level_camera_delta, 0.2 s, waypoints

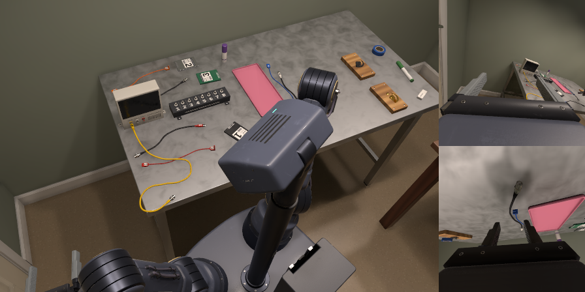R 381 1095 1021, -8 74 67, -99 0 -12, 51. L -391 917 293, -23 7 97, 92 -30 24, 110. Base. Camera 1165, 2 81 59, 100 -3 0

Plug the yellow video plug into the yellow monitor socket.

R502467484500500501514 L499500499 B500500500
